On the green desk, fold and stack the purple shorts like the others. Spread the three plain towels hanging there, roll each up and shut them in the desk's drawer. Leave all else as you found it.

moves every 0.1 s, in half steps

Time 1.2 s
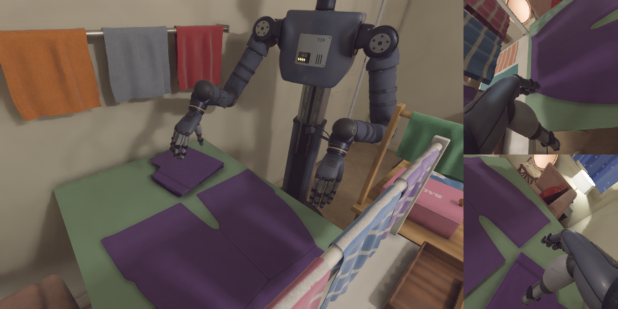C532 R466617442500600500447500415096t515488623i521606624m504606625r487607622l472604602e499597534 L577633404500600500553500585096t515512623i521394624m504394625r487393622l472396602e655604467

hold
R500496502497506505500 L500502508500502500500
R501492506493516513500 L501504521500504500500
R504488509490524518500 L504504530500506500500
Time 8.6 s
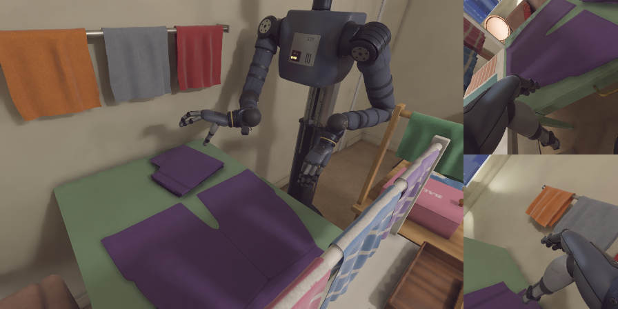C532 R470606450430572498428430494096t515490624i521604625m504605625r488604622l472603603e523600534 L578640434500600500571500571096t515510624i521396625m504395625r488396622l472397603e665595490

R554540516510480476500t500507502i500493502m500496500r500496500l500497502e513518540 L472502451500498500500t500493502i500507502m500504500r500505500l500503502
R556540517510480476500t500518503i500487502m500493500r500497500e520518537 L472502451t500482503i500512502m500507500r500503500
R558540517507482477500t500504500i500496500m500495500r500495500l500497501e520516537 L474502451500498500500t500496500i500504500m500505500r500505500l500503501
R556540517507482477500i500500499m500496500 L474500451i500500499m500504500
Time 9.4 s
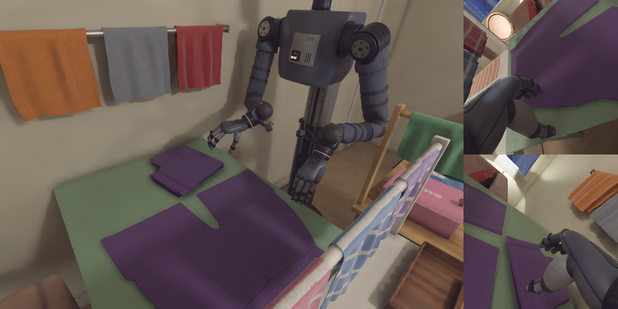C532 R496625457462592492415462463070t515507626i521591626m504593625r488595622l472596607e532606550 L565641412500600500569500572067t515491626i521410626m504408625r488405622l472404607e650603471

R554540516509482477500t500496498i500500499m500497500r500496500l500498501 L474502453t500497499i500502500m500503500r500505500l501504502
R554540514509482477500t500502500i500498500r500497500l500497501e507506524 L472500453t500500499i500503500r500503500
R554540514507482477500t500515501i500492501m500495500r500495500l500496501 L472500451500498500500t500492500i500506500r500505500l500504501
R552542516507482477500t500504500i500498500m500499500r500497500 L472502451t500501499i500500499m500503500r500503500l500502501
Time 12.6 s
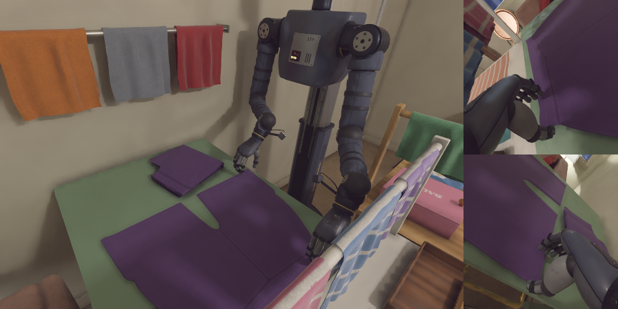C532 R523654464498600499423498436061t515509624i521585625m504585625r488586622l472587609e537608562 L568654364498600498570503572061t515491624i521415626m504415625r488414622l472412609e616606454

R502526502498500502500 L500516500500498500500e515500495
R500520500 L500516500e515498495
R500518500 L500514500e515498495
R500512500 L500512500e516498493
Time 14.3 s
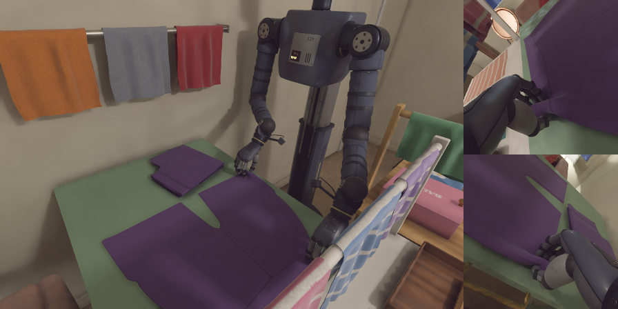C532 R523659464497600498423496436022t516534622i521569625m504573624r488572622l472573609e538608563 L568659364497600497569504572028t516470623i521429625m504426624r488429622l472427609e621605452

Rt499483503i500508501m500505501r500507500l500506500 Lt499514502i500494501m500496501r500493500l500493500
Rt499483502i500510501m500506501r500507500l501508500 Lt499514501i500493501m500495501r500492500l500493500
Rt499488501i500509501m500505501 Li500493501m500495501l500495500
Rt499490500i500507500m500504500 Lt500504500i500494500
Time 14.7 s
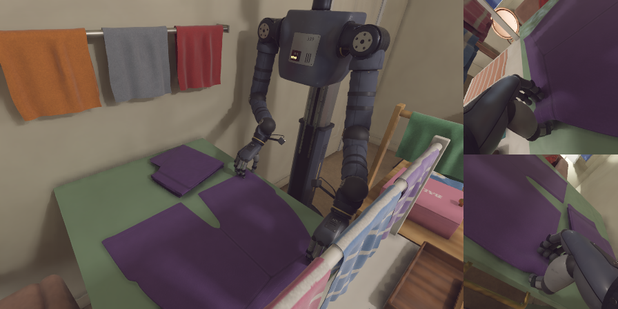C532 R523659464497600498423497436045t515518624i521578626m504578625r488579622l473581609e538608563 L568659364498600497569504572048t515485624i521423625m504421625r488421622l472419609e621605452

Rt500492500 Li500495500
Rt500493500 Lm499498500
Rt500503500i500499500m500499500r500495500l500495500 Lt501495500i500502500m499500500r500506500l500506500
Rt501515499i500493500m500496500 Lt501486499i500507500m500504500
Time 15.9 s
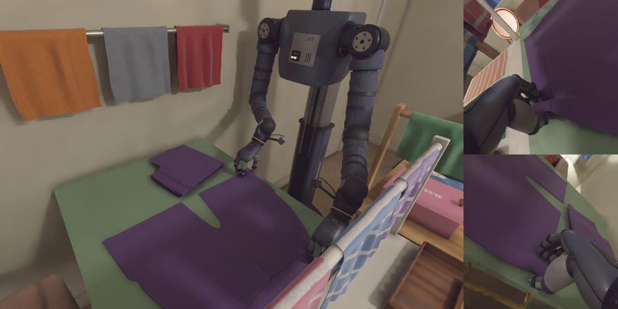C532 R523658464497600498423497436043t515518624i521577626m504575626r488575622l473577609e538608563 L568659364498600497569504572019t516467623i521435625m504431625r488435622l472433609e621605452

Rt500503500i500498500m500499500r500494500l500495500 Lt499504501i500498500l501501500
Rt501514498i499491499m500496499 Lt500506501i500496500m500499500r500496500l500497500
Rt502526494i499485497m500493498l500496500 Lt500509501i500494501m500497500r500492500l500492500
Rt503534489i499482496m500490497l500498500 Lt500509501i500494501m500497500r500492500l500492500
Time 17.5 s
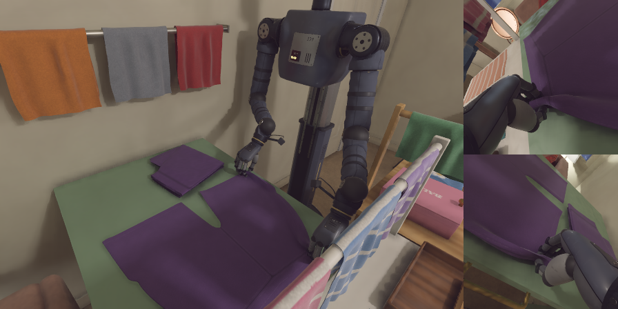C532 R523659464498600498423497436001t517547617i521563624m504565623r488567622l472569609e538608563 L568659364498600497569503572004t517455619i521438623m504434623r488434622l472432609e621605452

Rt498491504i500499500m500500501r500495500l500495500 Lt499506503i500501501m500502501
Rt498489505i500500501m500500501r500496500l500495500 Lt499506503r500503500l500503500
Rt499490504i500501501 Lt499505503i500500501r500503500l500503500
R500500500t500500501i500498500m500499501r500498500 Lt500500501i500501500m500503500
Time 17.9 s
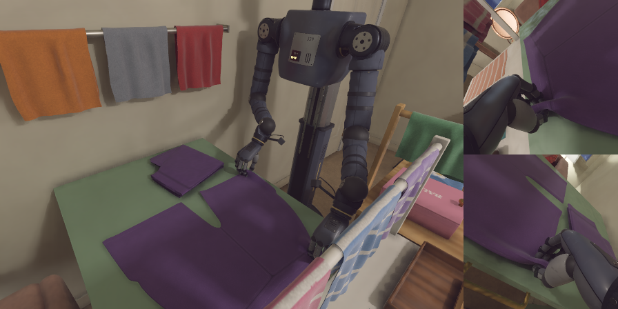C532 R523659464498600498423497436012t516536623i521563624m504565624r488562622l472564609e538608563 L568659364498600497569504572011t516463622i521439624m504435625r488439622l472437609e621605452

Rt501507498i500496499m500497500r500498500l500499500 Lt500499500r500502500l500502500
Rt502516495i500492498m500495499l500499500 Lt501493498i500504499m500505499r500502500l500502500
Rt502516494i500490497m500494498r500498500l500498500 Lt501492497i500505499r500502500
Rt502521489i499486495m500492497r500498500l500498500 Lt501484493i500509497m500506498l500502500
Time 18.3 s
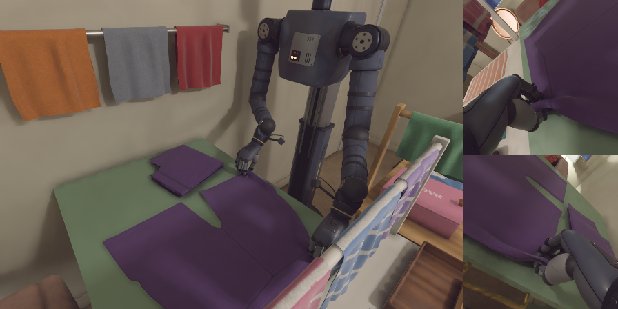C532 R523659464497600498423497436001t517544621i521560624m504561624r488560622l472562609e538608563 L568659364498600497569504572004t516458621i521441624m504438624r488441622l472439609e621605452

Rt502519490r500498500l500498500 Lt502480491i499512496m500508498r500502500
Rt503522488i499484494m500492497r500498500l500498500 Lt503477488i499515494m500509497
Rt503523488i500483494 Lt503477488i499516494m500509497l500501500
Rt503523487m501492497r500498500 Lt503476487i499517493m500509496r500502500l500502500
Rt503524487i499482493l500499500 Li499518493m501509496
Ri498481493m500491497r500498500l500498500 Lt503475486m501510496l501502500
L502502498i501519493r500501500
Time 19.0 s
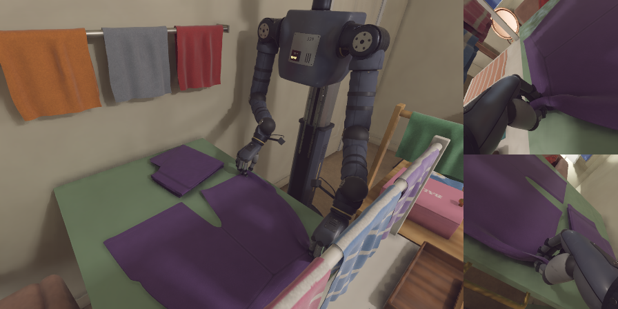C532 R523659464497600498423496436000t516546621i521561625m504560624r488557622l472559609e538608563 L568658364498600497569504572000t515455621i519440624m504441624r488444622l472442609e621605452

Rm500491497
Rt504525486i500480492r500498500l500499500 Lt504475486m500510496r500501500l500501500
Rm501491496 Lt503474486i498519492r500501500
Rl500499500 Lm500510496r500501500l500501500
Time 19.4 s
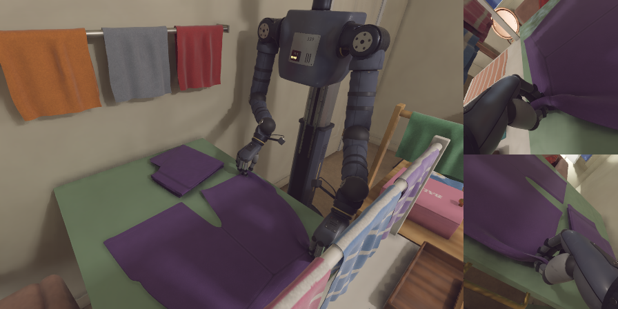C532 R523658464497600498423496436000t516545621i522560625m504559624r488555622l472557609e538608563 L568658364498600497569504572000t517456621i522441625m504441625r488445622l473443609e621605452

Li498520492r500501500l500501500
Lm501510496r500501500
Ll500501500
R500490500m500490496 L500496500t503473485m501511496r500501500
R497472497 L498488498i499521491
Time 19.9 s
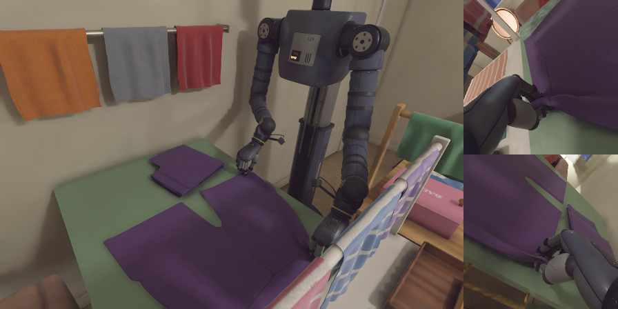C532 R523658464497600498423497436000t516546621i523560625m504559624r488555622l472557609e538608563 L568658364498600497569503572000t516455621i521441625m504442625r488447622l472445609e621605452

R493454494t503525486e487498493 L497478495l500501500
R492442492t504525486i497480492r500499500l500499500 L497468495498500500500t504473485m500510495r500501500
R488434489 L495464495498500498500
R483426484 L492462492
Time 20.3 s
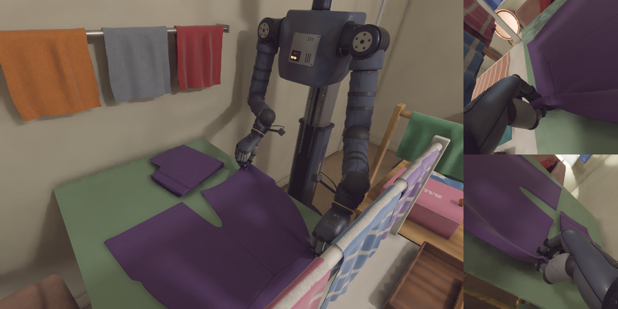C532 R521645463498600498423497436000t515546621i522559625m503558624r488554622l472556609e536608560 L567652363499600497569503572000t515455621i517440625m503443625r488448622l472446609e621605451

R478426481 L489460487
R472428477 L487462487498500498500m501510495
R469430472502500498500e472490453 L485464486
R468434470 L483464484500500498500
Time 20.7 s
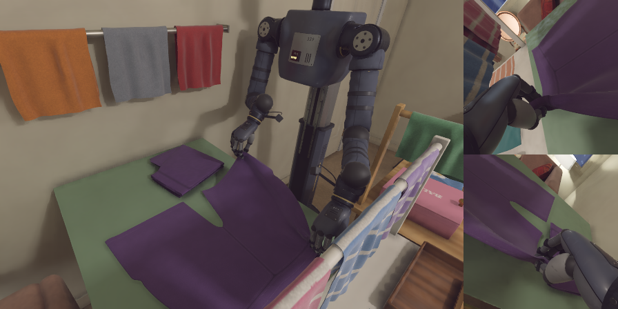C532 R515629457498600498423497436000t515546621i522559625m503558624r488554622l472556609e531607551 L564644360500600496570503572000t515454621i517440625m503443625r488448622l472446609e619604448

R464436469t505526486 L481466483
R461440466500500498500 L479470483500500498500
R459444464502500498500m501490496 L478472481501500496500
R456448461i498479491r500499500l501499500e459470447 L478472481
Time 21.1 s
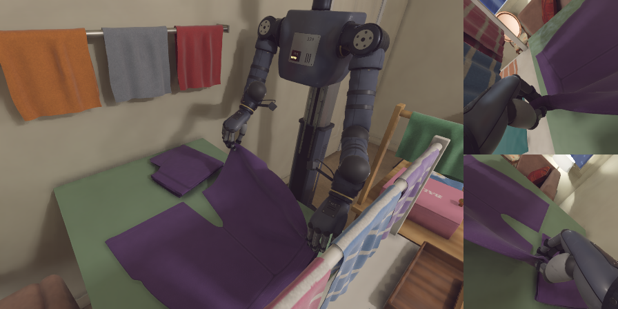C532 R507616450499600499423499436000t515547621i522560626m503558625r488554622l472556609e526602539 L560637356502600497570501572000t515454621i517440625m503443625r488448622l472446609e615601442

R454452459500500498500t505526485e441462452 L476474478500500498500
R452456460m501489495e438458455 L474478478500500498500
R450462458502500498500r500499500l500499500e440454458 L474480478499500496500
R449466455i494482492e444448458 L474480478
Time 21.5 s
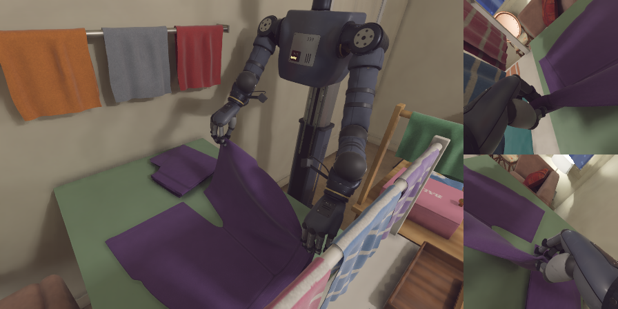C532 R496606441501600501423501436000t515548621i526557625m503559625r488553622l473554609e513593529 L554632351504600497570499572000t515454621i517440625m503443625r488448622l472446609e609598436

R447468455500500498500e449446464 L473482475501498496500
R447472455501500496500e461448462 L473486475
R445478453501500496500i497480491e472452461 L473490475501500496500
R445484453500500498500e470446462 L471490475
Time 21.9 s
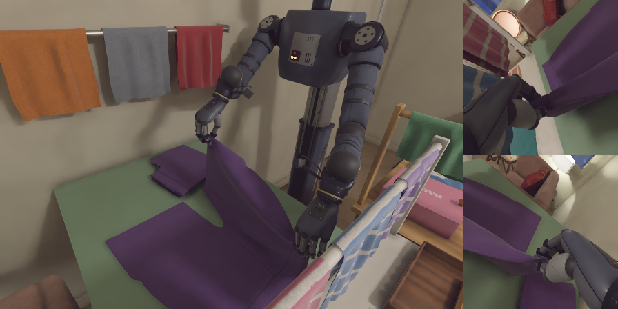C532 R484600430503600502423504436000t514548621i525557625m503558625r488552622l473554609e504581520 L548629346507600498569496572000t515454621i517440625m503443625r488448622l472446609e603593430

R449488455502500498500i495481492e468444468 L472492477501500496500
R454492461t505526485i491486494m501488495e471446473 L476496480
R469496474e481464485 L485498486500500498500
R488498491498500500500i495483492r500499500e491486496
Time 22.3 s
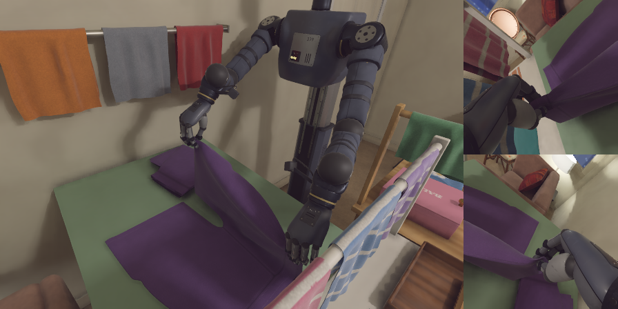C532 R474599422504600504423506436000t512549620i523556625m502559626r488552622l473554609e498570514 L543628342509600499569494572000t515454621i517440625m503443625r488448622l472446609e598587425

Ri497481491l500499500
hold
hold
hold
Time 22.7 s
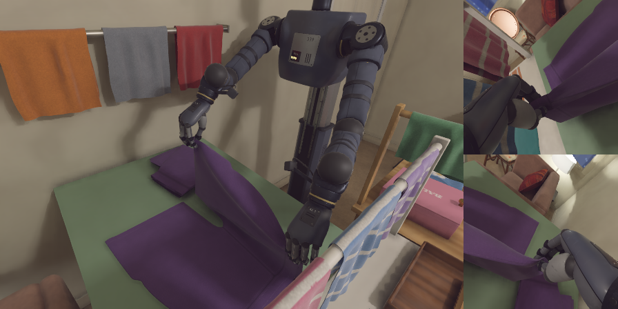C532 R474598422504600503423505436000t511549620i521556625m502559626r488552622l472553609e497570514 L543628342509600499569494572000t515454621i517440625m503443625r488448622l472446609e598588425

R498502502
hold
hold
hold
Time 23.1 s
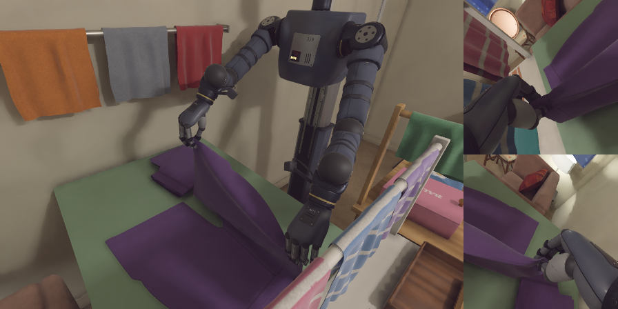C532 R474599422504600503423505436000t511549620i521556625m502559626r488552622l472553609e497570514 L543628342509600499569494572000t515454621i517440625m503443625r488448622l472446609e598588425

hold
R500500502
R501500506 L500500502 B501500501
R503500507 L503498505 B503500502
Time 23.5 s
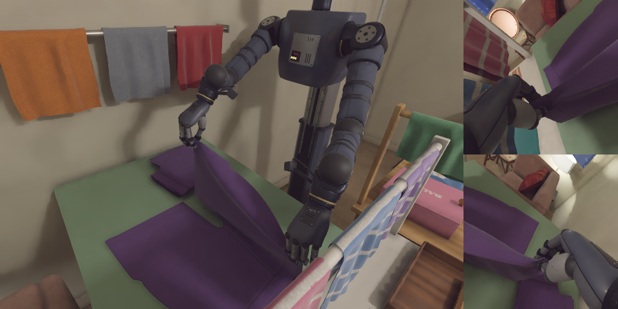C532 R474599422504600503423505436000t511549620i521556625m502559626r488552622l472553609e497570514 L543628342509600499569494572000t515454621i517440625m503443625r488448622l472446609e598588425

R505498507 L505498507 B505500503
R504498509 L504500509 B506500504
R505500513 L504502511500502500500 B507500505
R509500516502502500500 L505500513 B508500505
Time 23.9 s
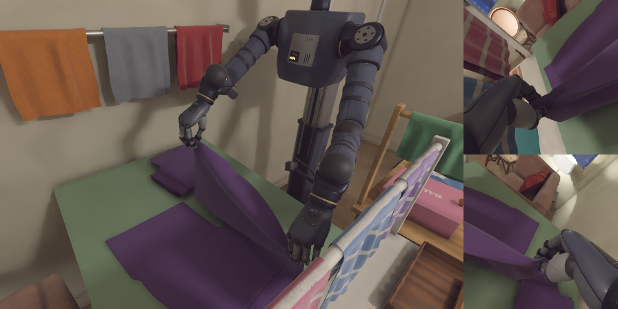C532 R474599421504600503424505435000t511549620i521556625m502559626r488552622l472553609e495572514 L544628342509600499569494572000t515454621i517440625m503443625r488448622l472446609e598589425

R510500521 L503498515500502500500 B509500506
R507500524500502500500 L502500517 B510500507
R507500524 L504500519500502500500 B511500508
R508498527500502498500 L502500519500502500500 B513500508
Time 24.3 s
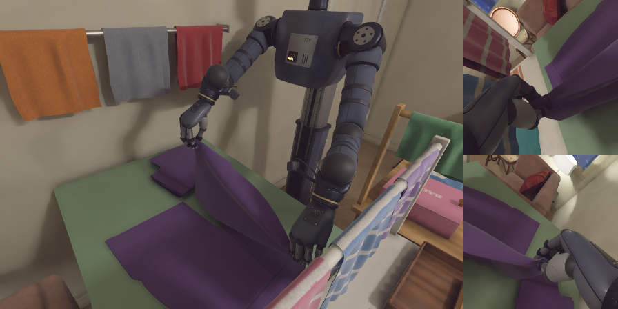C532 R475599421504600503424505435000t511549620i521556625m502559626r488552622l472553609e491575512 L545627341509600499568495573000t515454621i517440625m503443625r488448622l472446609e599592425

R509498531500504498500 L501502521500504500500 B514500509
R509500531500504500500 L501500523 B514500509
R511502533 L502500525500502500500 B514500510
R510498537500504500500 L500498527500504500500 B515500510
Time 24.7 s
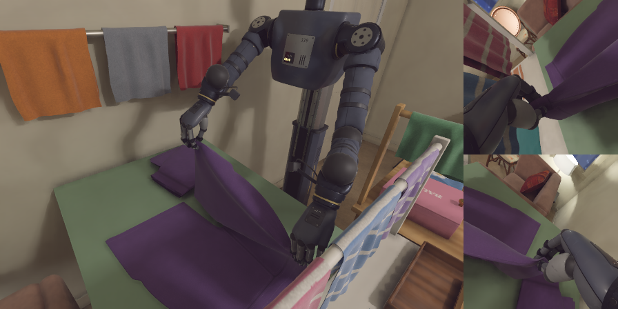C532 R476599420504600503425505435000t511549620i521556625m502559626r488552622l472553609e486579510 L546628341509600499568495573000t515454621i517440625m503443625r488448622l472446609e598595425

R510498537 L500498529 B516500510
R508500537502504500500 L498500528502504500500 B516500511
R508502537 L498502526502504500500 B516500511
R510500537500504498500 L500500527500504500500 B516500511
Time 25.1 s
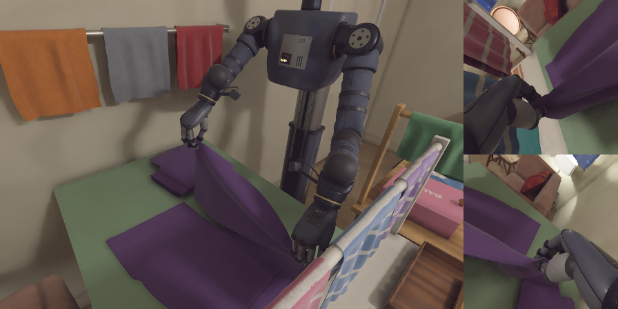C532 R476599420504600503425505434000t511549620i521556625m502559626r488552622l472553609e481582508 L546628341508600500568495573000t515454621i517440625m503443625r488448622l472446609e598598424

R510498539500504498500 L500498529500504498500 B517500511
R508498539500504500500 L499498531500504498500 B517500511
R506500538502504500500 L496500528500504500500 B516500510
R508500539502504500500 L496502526500504500500 B515500510
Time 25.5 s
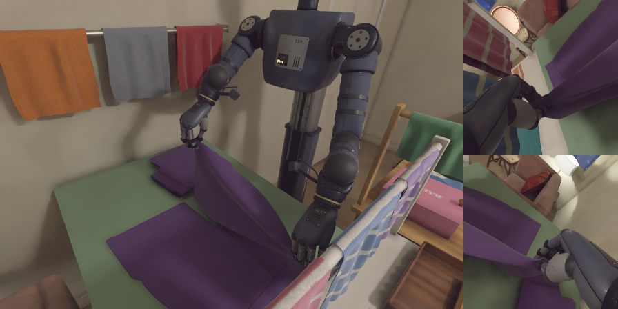C532 R475599420504600503425505434000t511549620i521556625m502559626r488552622l472553609e476585505 L546628341509600499568494573000t515454621i517440625m503443625r488448622l472446609e598600423

R508498539500504500500e492506527 L496500526500504500500e499508520 B515500510
R508498535500504500500 L498500526500504500500e499508520 B514500510
R507500534 L497498524500504500500 B514500509
R507500532500504500500 L497498522500504500500 B513500508
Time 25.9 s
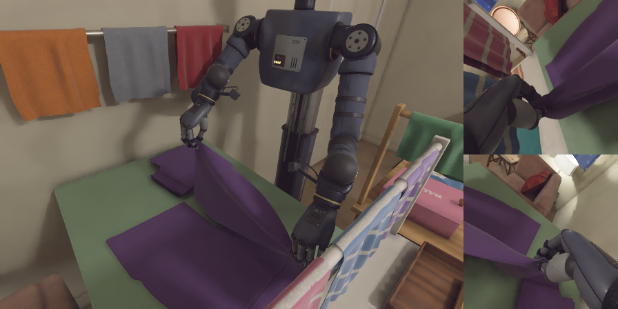C532 R475599420504600503425505434000t511549620i521556625m502559626r488552622l472553609e470587503 L546627341509600499568495573000t515454621i517440625m503443625r488448622l472446609e596602423

R504498530 L495500521 B512500508
R504500528502502498500 L496500519500502500500 B511500508
R504498526502504498500 L496500518500504500500 B510500507
R503498523 L496500516 B508500505
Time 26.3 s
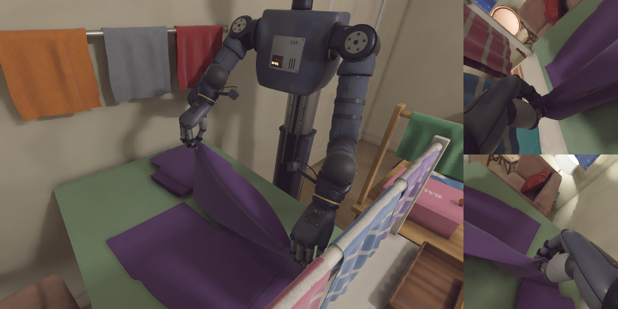C532 R475599420505600504424506435000t511549620i521556625m502559626r488552622l472553609e467589501 L545628341509600499568495573000t515454621i517440625m503443625r488448622l472446609e595603423

R501500521500502500500 L495500513500502500500 B507500504
R502500519500502500500 L495498513500502500500 B507500504
R501498515 L496498509500502500500 B505500503
R500500510500502500500 L497500505 B503500502
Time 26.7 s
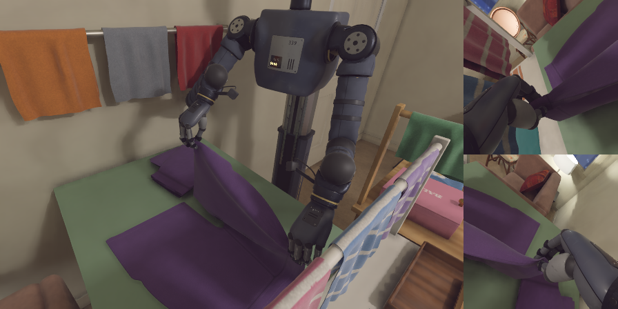C532 R474599421505600504424506435000t511549620i521556625m502559626r488552622l472553609e465590500 L544627341509600499568495573000t515454621i517440625m503443625r488448622l472446609e595604423

R500500508 L497500505500502500500 B502500501
R501498506 L497500503
R499498504 L498500502
R497500503 L496498501
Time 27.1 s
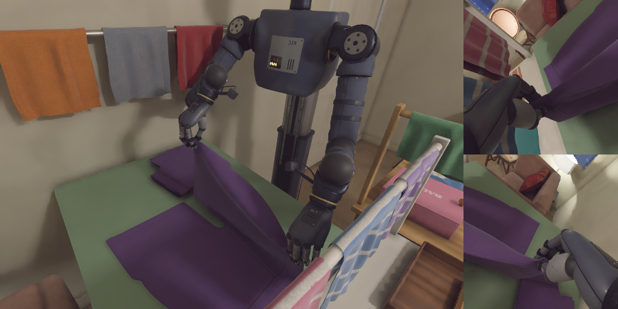C532 R474599421505600503424506435000t511549620i521556625m502559626r488552622l472553609e465590500 L544628341509600499569495572000t515454621i517440625m503443625r488448622l472446609e594604423

hold
hold
hold
R476500480502500498500 L488500491500502498500e503492480
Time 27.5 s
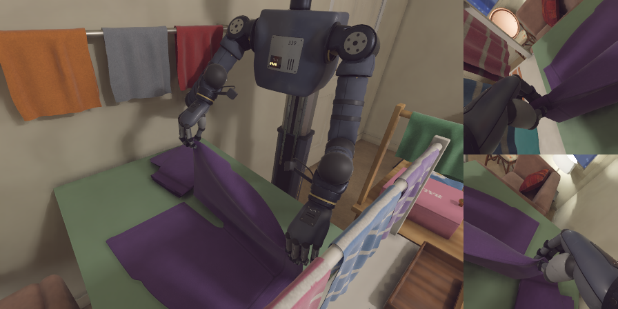C532 R474599421505600503424506435000t511549620i521556625m502559626r488552622l472553609e465590501 L543627341509600499569495572000t515454621i517440625m503443625r488448622l472446609e594604423

R452500460 L474502480503502497500e503484462
R442504450503502497500 L467504472503500495500e491482459
R442510450503502497500 L467506472e489480460
R442514450503500497500 L471508475503500497500e494478462
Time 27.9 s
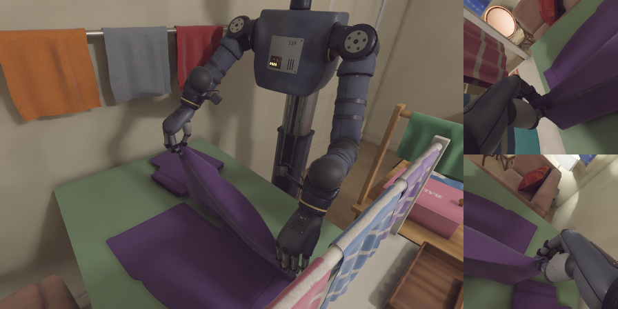C532 R462600412507600506423509437000t511549620i521556625m502559626r488552622l472553609e462586495 L537628336512599501569491571000t515454621i517440625m503443625r488448622l472446609e593600414

R443516452503500497500 L475508476503500495500e485480466
R443524452503500497500 L473512475501500494500e474482471
R440532449501500496500 L469516474501500494500
R440538447501500496500 L469520472503500495500
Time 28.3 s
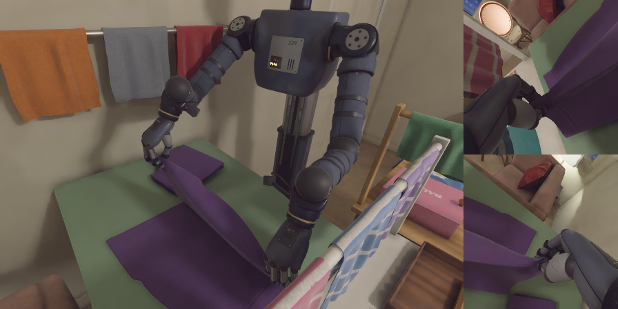C532 R450606401511599509424514437000t511549620i521556625m502559626r488552622l472553609e461581489 L530631331516599503569486571000t515454621i517440625m503443625r488448622l472446609e588595407

R445538453503500497500 L471520475503500497500
R467524472 L485512486500500498500
R489506493500500500500 L497504497
hold
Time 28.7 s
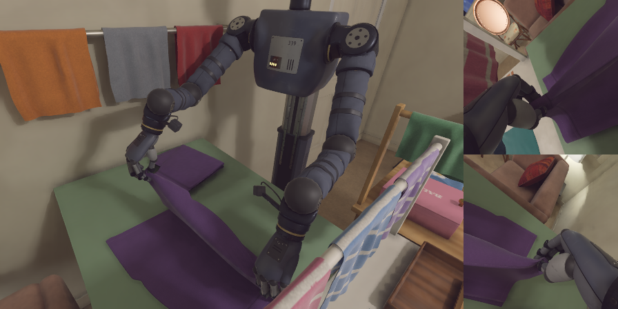C532 R442612394513599511424517437000t511549620i521556625m502559626r488552622l472553609e461578483 L526634327518598505569484571000t515454621i517440625m503443625r488448622l472446609e583592404

L502498502500500500500
hold
L500500500
hold
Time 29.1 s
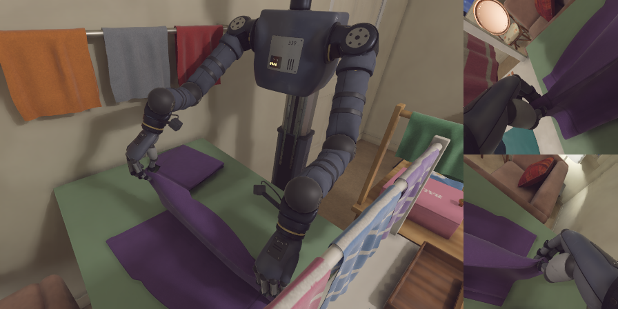C532 R442612395513599511424517437000t511549620i521556625m502559626r488552622l472553609e461578484 L526634327518598505569484571000t515454621i517440625m503443625r488448622l472446609e583592404

R502500502 L503500503 B502500501
R504498509 L505498507 B503500503
R504500511 L504500509 B505500504
R505500513500502500500 L504500511500502500500 B507500505
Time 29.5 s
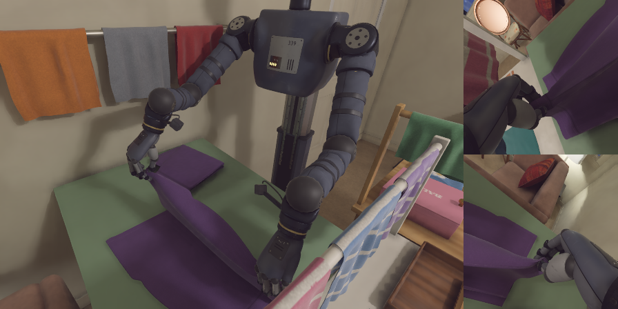C532 R443611394512599511425516436000t511549620i521556625m502559626r488552622l472553609e461579483 L527634328518598505568484571000t515454621i517440625m503443625r488448622l472446609e584593404

R504500517 L501500513 B508500506
R505500524 L500500516 B509500507
R506498528500502500500 L501500521500502500500 B511500508
R505500532 L501500523 B512500509
